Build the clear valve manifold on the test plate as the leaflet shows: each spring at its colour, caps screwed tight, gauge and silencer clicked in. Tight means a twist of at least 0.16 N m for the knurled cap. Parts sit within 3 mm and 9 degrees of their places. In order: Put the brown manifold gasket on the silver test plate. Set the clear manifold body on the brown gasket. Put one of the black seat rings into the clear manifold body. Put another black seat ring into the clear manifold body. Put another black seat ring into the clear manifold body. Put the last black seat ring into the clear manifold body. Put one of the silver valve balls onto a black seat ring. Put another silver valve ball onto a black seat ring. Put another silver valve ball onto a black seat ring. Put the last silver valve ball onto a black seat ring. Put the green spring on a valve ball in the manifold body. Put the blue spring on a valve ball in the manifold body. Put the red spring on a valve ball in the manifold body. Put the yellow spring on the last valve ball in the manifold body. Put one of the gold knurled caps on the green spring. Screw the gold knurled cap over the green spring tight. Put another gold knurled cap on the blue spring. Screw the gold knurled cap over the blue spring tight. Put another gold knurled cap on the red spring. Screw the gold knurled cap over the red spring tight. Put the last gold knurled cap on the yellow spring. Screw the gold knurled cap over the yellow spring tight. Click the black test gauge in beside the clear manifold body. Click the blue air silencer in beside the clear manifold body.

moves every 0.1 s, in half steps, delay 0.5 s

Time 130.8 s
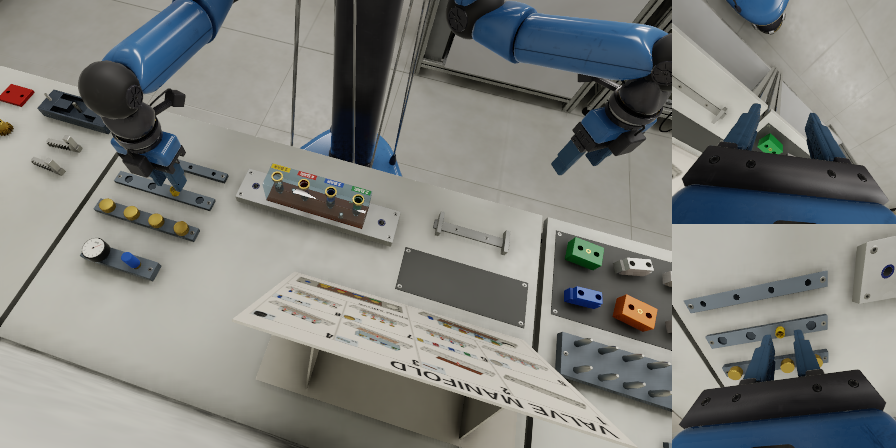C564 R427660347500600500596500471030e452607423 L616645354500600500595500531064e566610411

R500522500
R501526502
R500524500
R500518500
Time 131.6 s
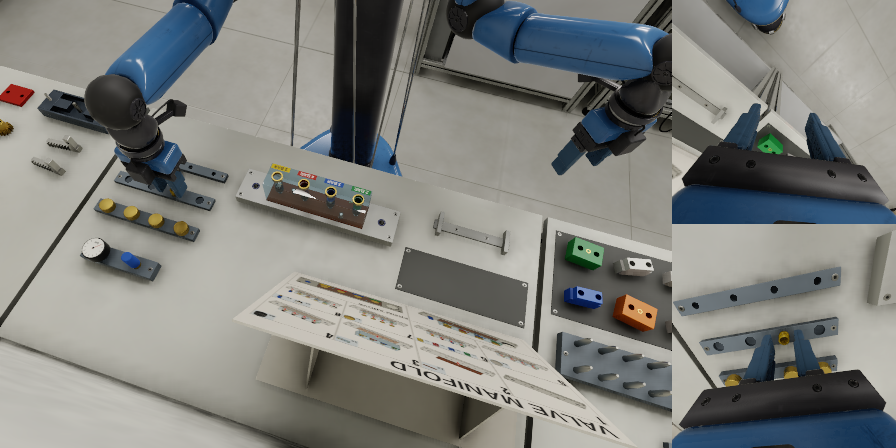C564 R427666347500600500596500471030e452607423 L616645354500600500595500531064e566610411

hold
hold
hold
hold
hold
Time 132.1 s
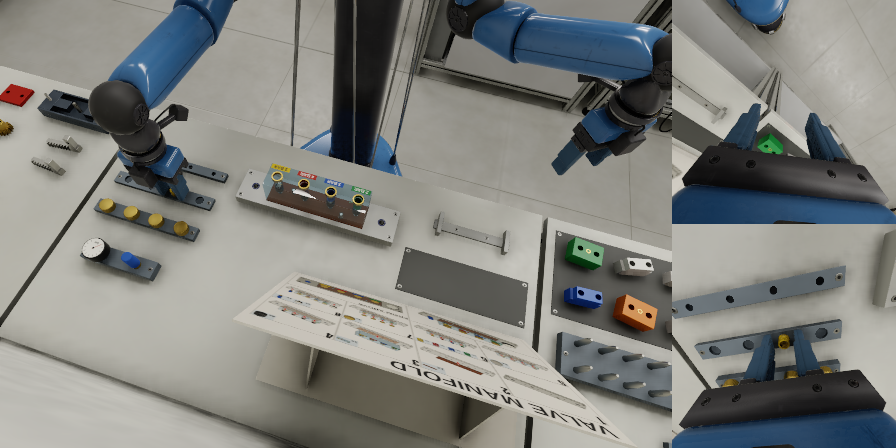C564 R427668347500600500596500471030e452607423 L616645354500600500595500531064e566610411

hold
hold
R502486499
R508474500
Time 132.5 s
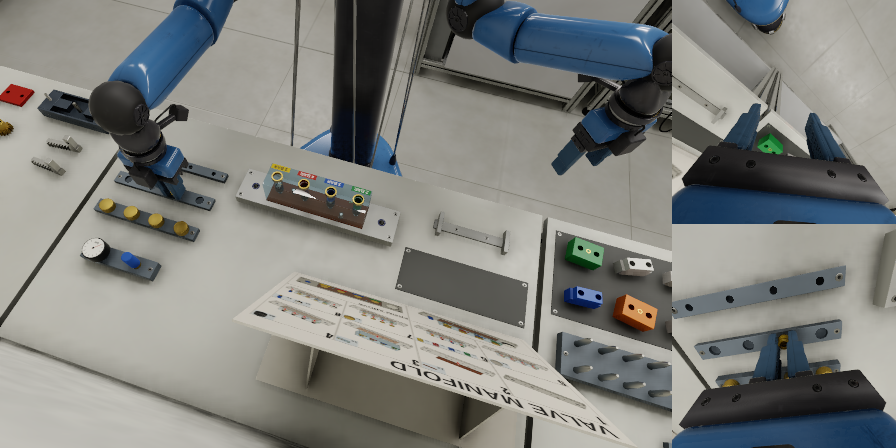C564 R427668347500600500596500471015e452607423 L616645354500600500595500531064e566610411

R527468500498500501500
R551466502496500501500
R575462500494500502500
R592460502494500502500
R598460500494500502500
R598462500494500500500
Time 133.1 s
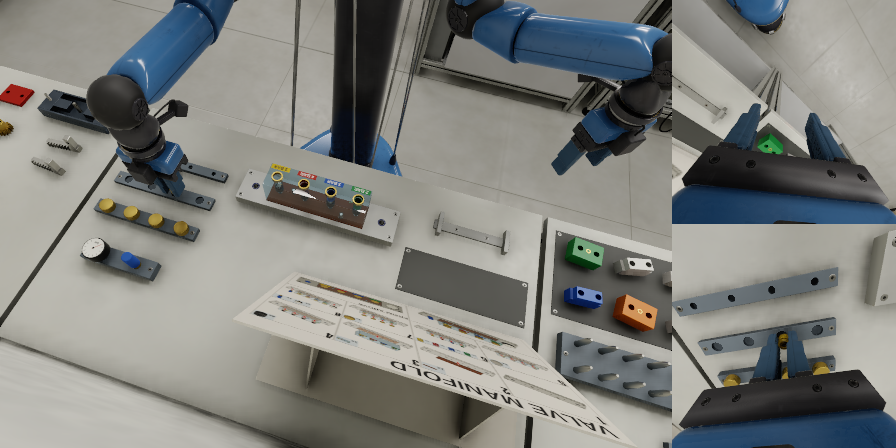C564 R428665347500600500596500471015e452607423 L616645354500600500595500531064e566610411

R598462500494500500500
R596462499492500500500
R587466499494500500500
R577472500496500499500
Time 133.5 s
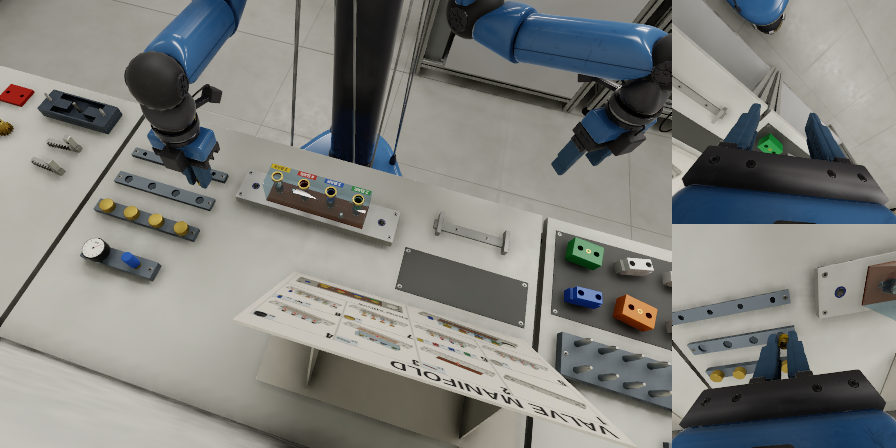C564 R445656347498600495596501471015e456608428 L616645354500600500595500531064e566610411

R563484500496500501500
R546500499496500501500
R523510499
R506512500
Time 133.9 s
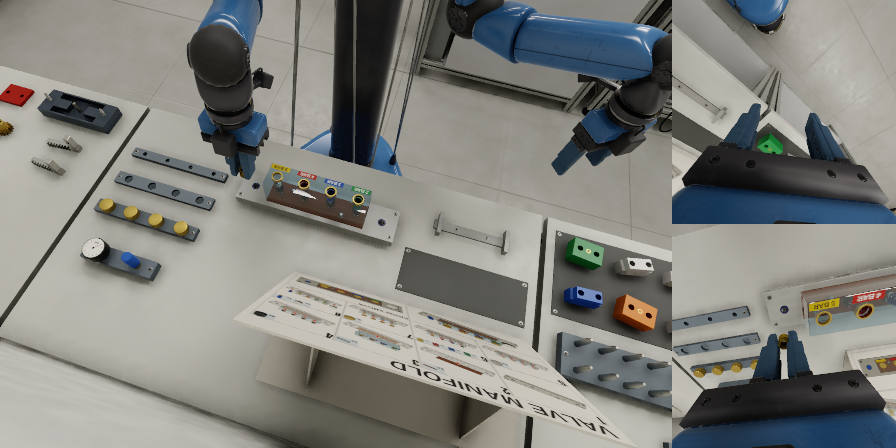C564 R466648347496599490596500471015e461609430 L616645354500600500595500531064e566610411

hold
hold
hold
R500508500
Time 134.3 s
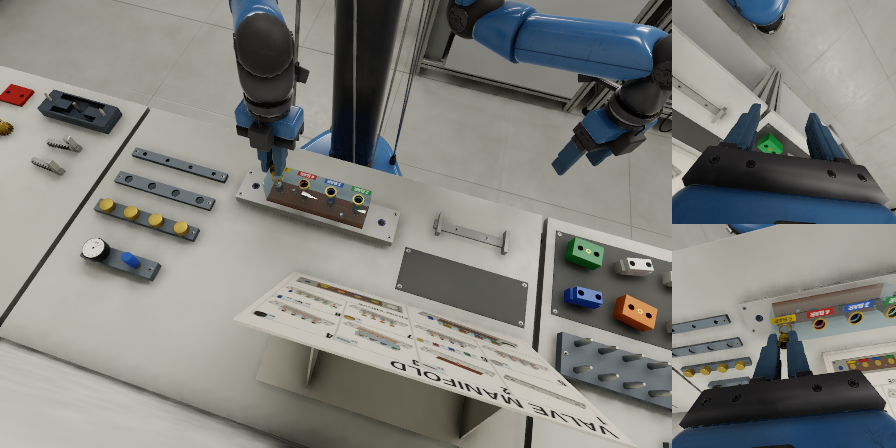C564 R479646347495599487596501471015e463609429 L616645354500600500595500531064e566610411

R501514502
R501512502502500499500
R501508502506500498500
R500506500515500495500
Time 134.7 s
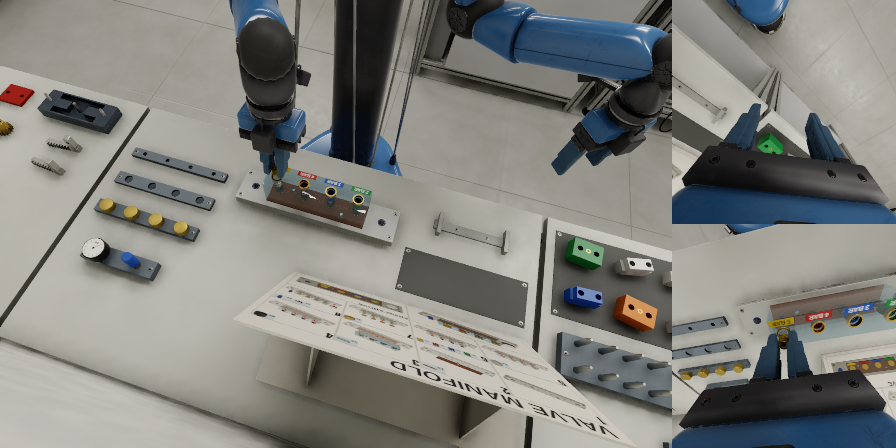C564 R479647347496599487596500471015e463609430 L616645354500600500595500531064e566610411

R499504498523500493500
R499502498517500495500
hold
R501498502
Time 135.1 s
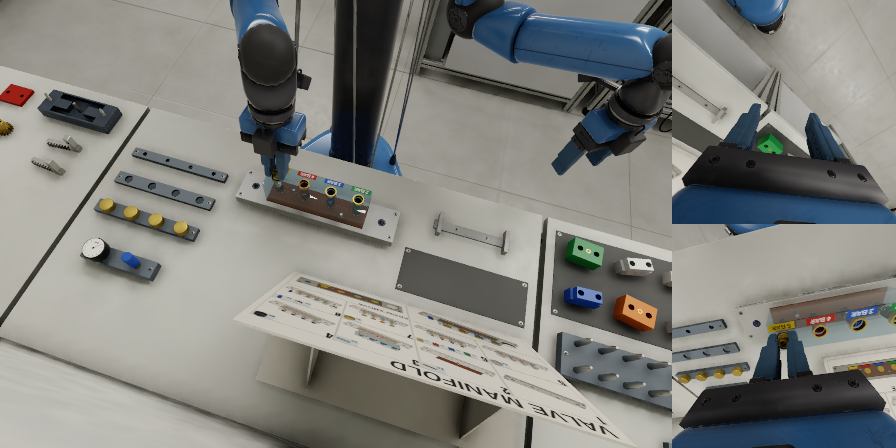C564 R479649347496599488596500471015e463609430 L616645354500600500595500531064e566610411

hold
hold
hold
R499504498
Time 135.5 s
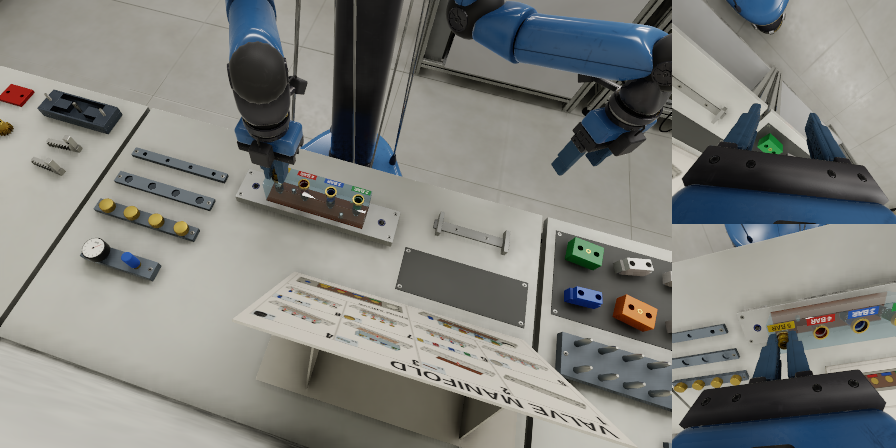C564 R479650347500600500596500471015e464607424 L616645353500600500595500531064e566610411

R499508498500500500510
R500504500500500500509
hold
hold
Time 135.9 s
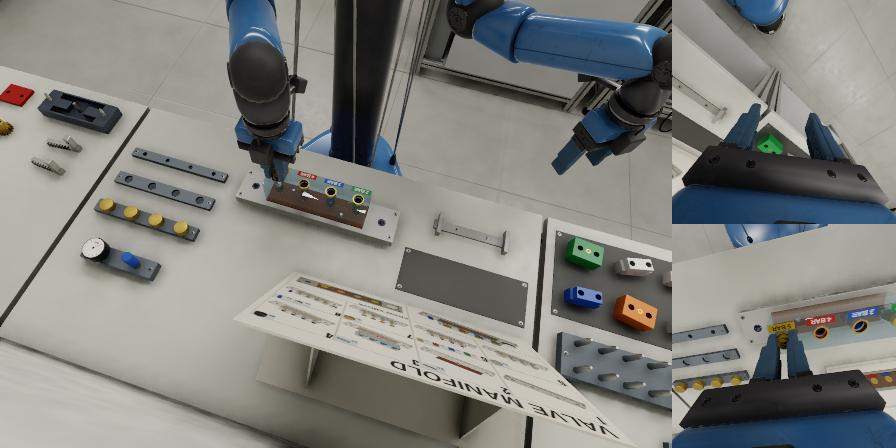C564 R479650347500600500596500471015e464607424 L616645354500600500595500531064e566610411

hold
hold
R493488496
R481478493500498500500
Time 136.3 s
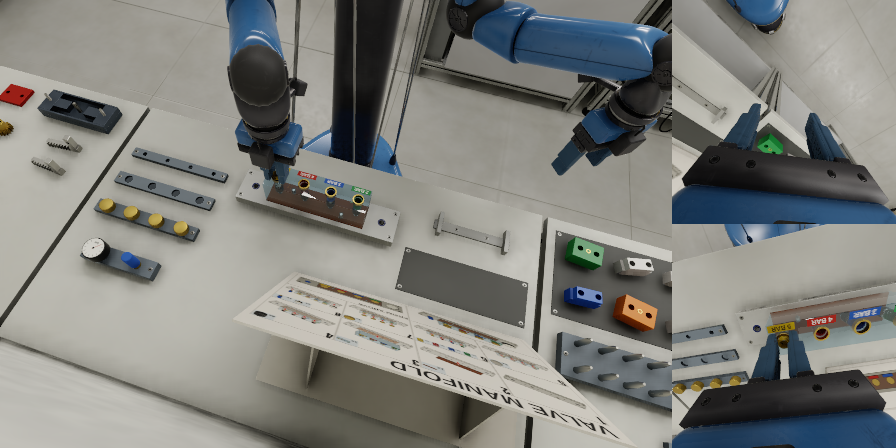C564 R479651347500600500596500471023e464607424 L616645353500600500595500531064e566610411

R457486482500494500500
R432500468500492500517
R413510459500492500500
R403518456500490500500
R401522455500490500500
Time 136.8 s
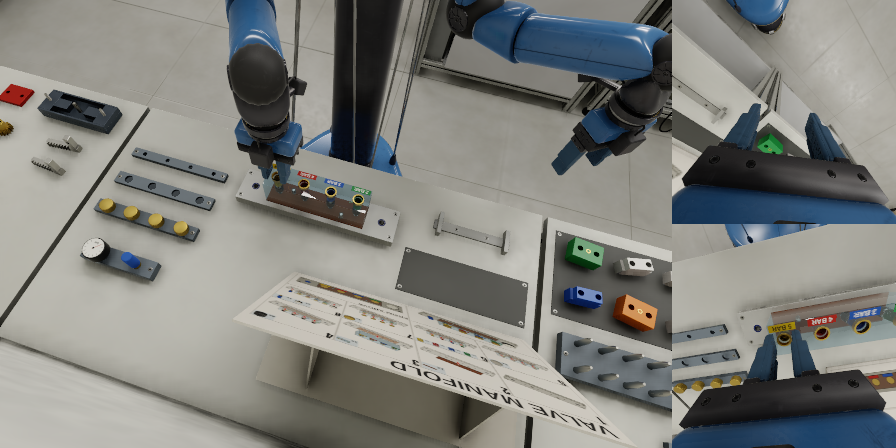C564 R478650347500600500596500471024e464607423 L616645354500600500595500531064e566610411

R403520456500490500500
R408520459499490502500
R418522464499490502500
R438526473
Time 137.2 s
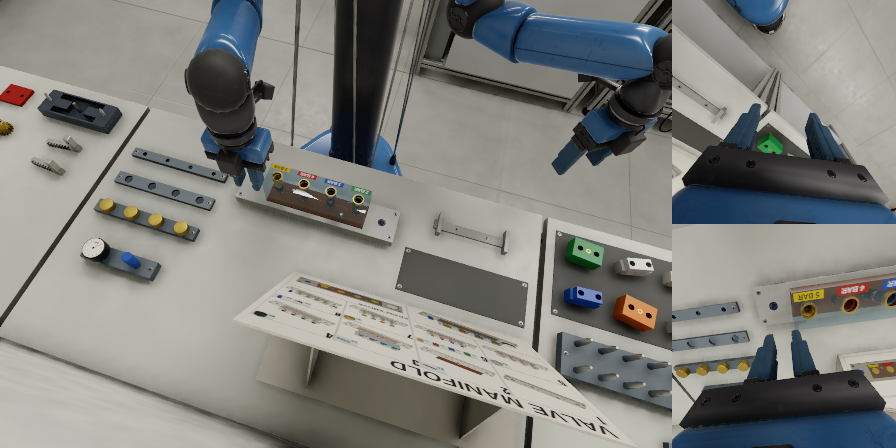C564 R465649340500600500597500476024e461606419 L616645354500600500595500531064e566610411

R457528482498496501500
R478522490
R495516497
hold
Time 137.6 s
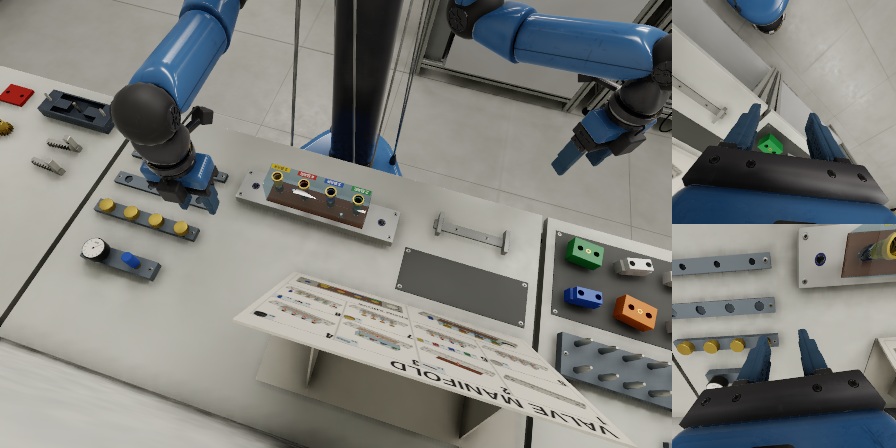C564 R444654331500600500599500484041e454602409 L616645353500600500595500531064e566610411

R502502499
hold
hold
R501510502
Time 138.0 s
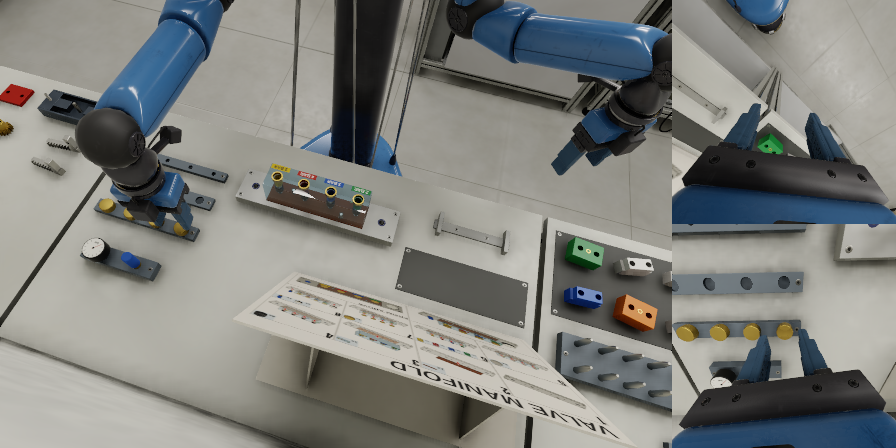C564 R433660326501600500599500487041e450599404 L616645353500600500595500531064e566610411

R503520503
R503524503
R501524502
R500518500
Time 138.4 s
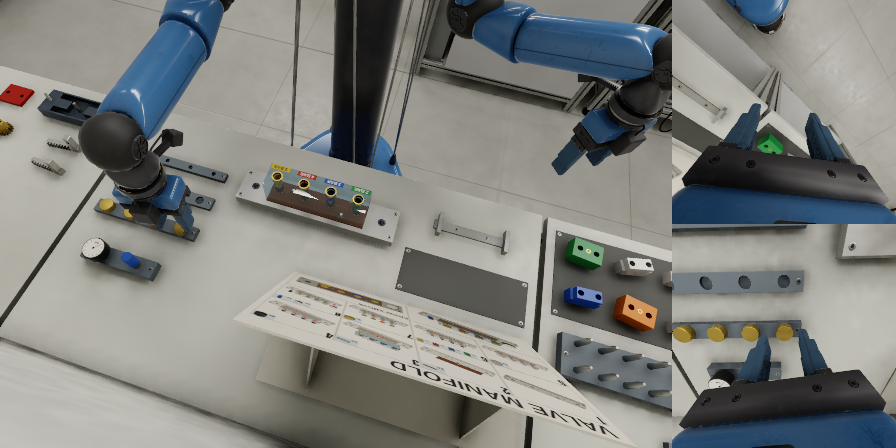C564 R434661326500600500599500487041e450599404 L616645354500600500595500531064e566610411

R500510500
R500504500
hold
hold
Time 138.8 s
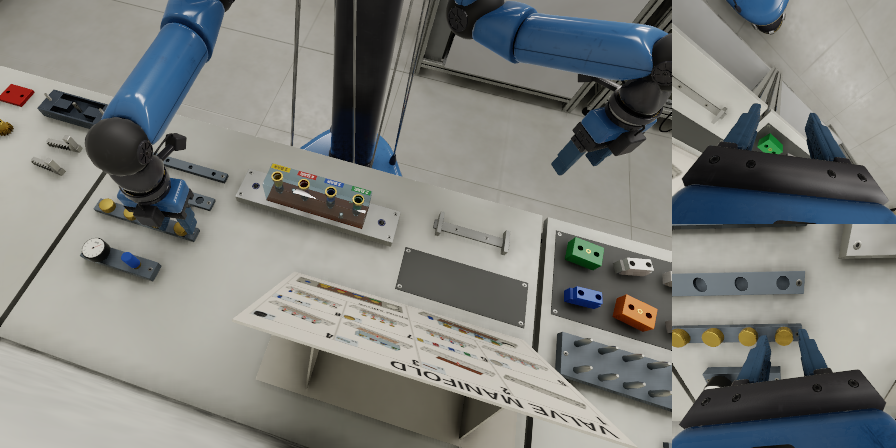C564 R434665326500600500599500487041e451600404 L616645354500600500595500531064e566610411

R500498500500500500460
hold
R500500500
hold
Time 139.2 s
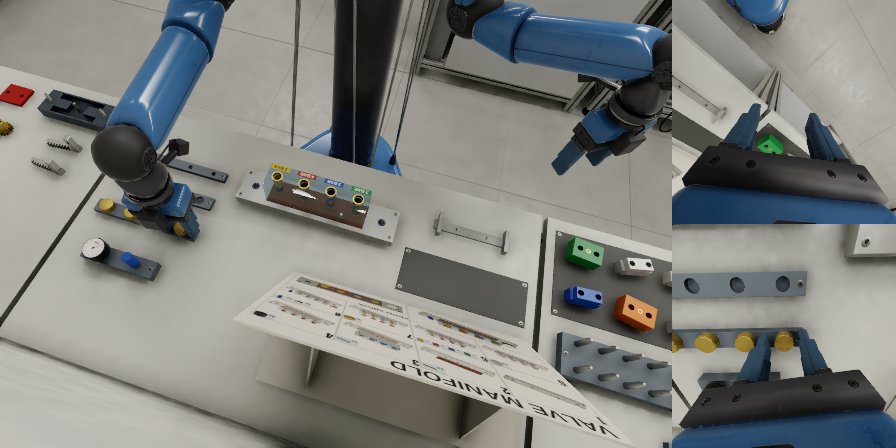C564 R434667326500600500599500487041e451599404 L616645354500600500595500531064e566610411

hold
hold
hold
hold
R502488501
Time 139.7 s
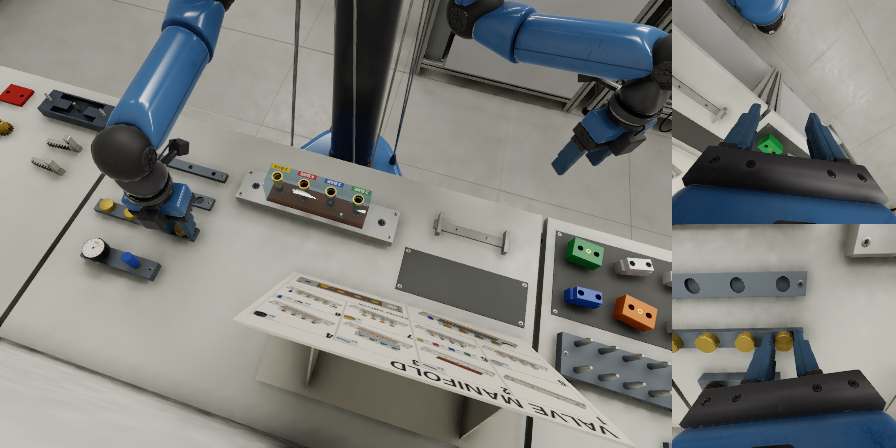C564 R434667326500600500599500487025e451599404 L616645354500600500595500531064e566610411

R509476502
R528472502500498500500
R552472505502496499500
R574468509502494499500
R591468510500494500500
R598470513500494500500
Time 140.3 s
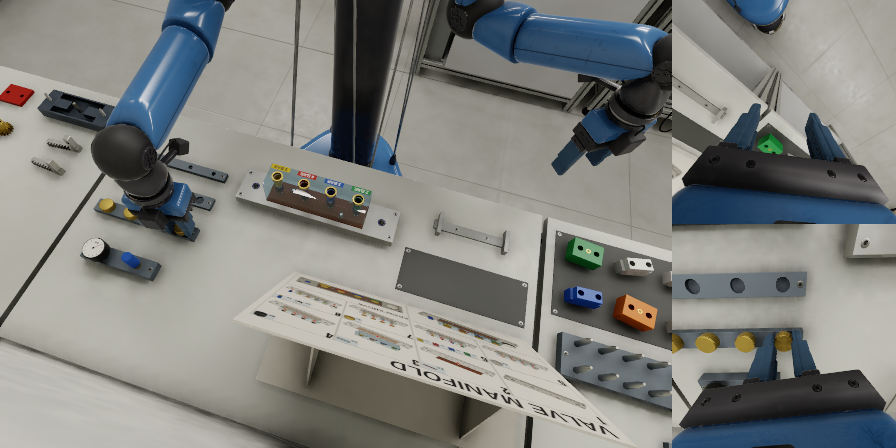C564 R434667327500600500599500487025e451600404 L616645354500600500595500531064e566610411

R600470512500494500500
R599468510500494500500
R597468511
R597470511501494498500
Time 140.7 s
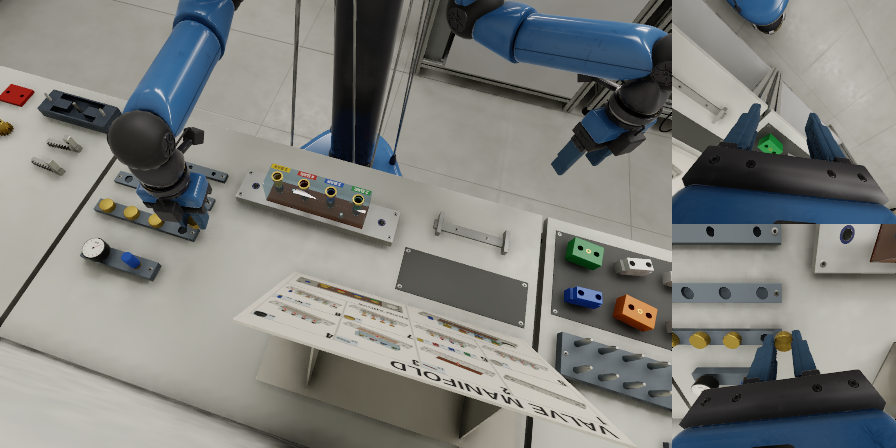C564 R445660327500600500600500490025e455601407 L616645354500600500595500531064e566610411

R599470510501494498500
R600468512500494500500
R600468512500494500500
R599468510499494498500
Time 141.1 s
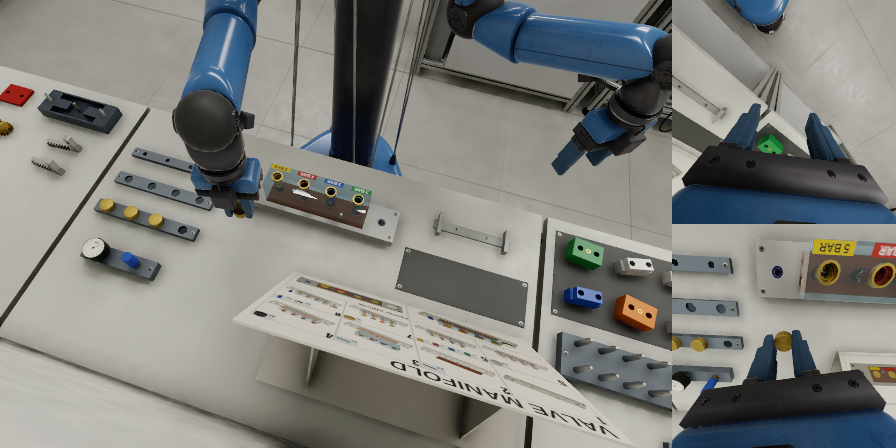C564 R467653330499600500600501495025e462602410 L616645354500600500595500531064e566610411

R595472511501494498500
R584482510500494500500
R571496508500496500500
R549514504
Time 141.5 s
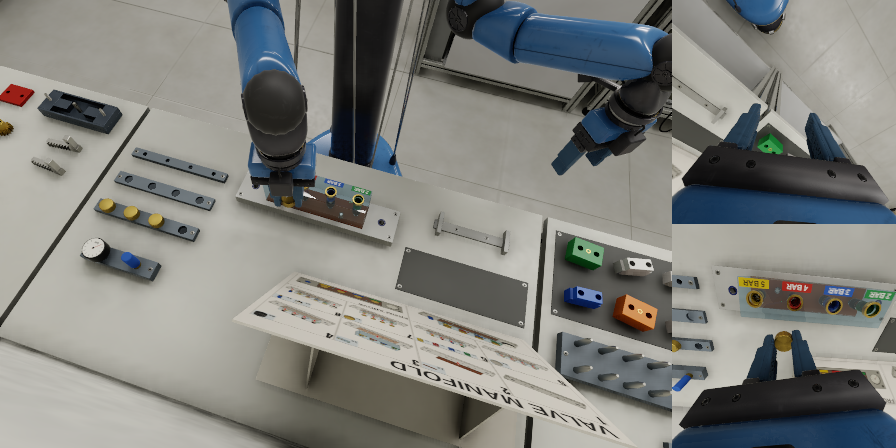C564 R488647333499600500600501499025e469602409 L616645353500600500595500531064e566610411

R528528502499498498500
R511526501
R502516501
R500508500
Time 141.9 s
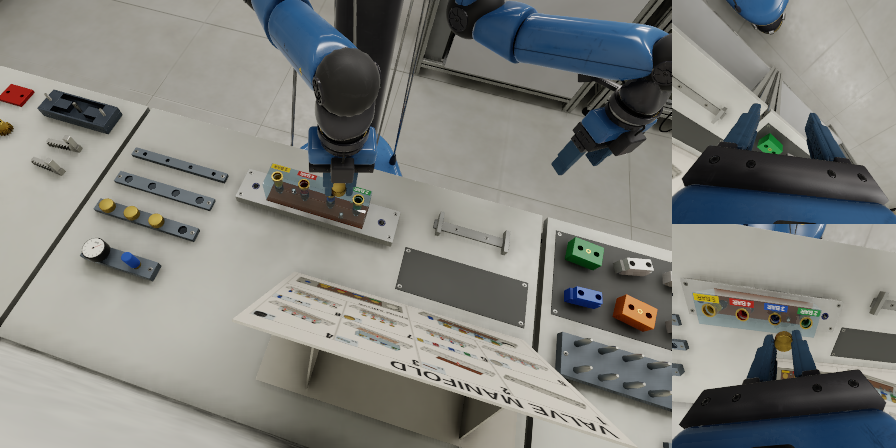C564 R509641335499600500600501503025e477599406 L616645354500600500595500531064e566610411

hold
hold
hold
R499504502
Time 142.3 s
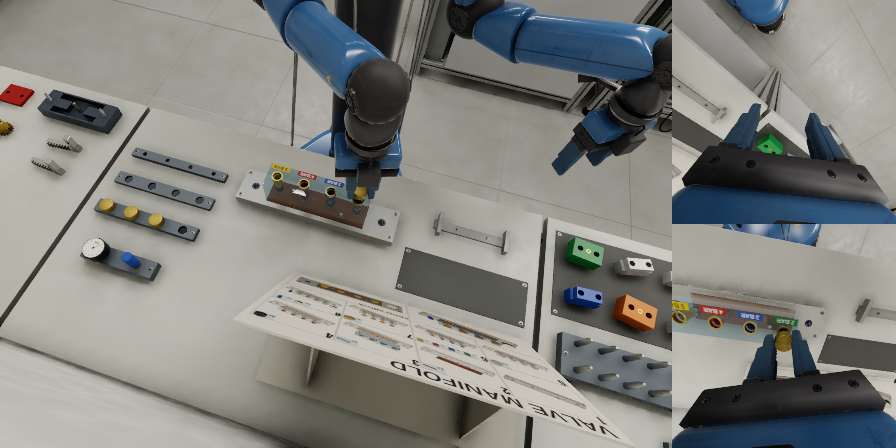C564 R516646335500600500600500505025e480598406 L616645354500600500595500531064e566610411

R499510502
R498512501
R500510500
hold
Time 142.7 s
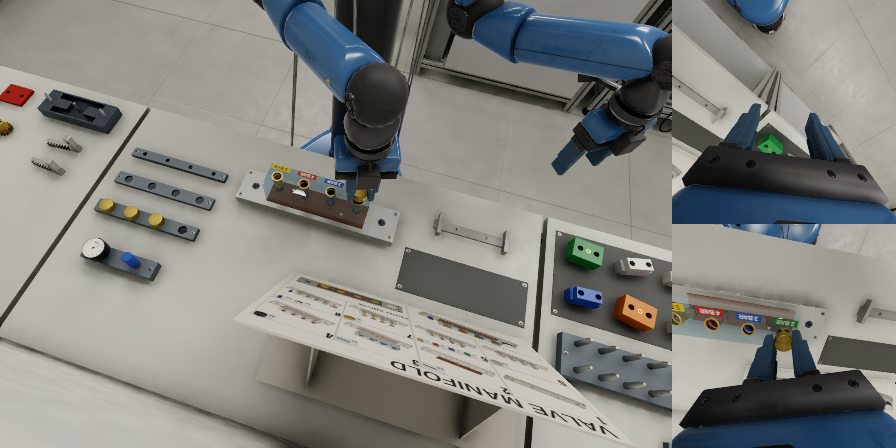C564 R517647335500600500600500505025e480598406 L616645354500600500595500531064e566610411

R500502500
hold
hold
R500502500500540500500
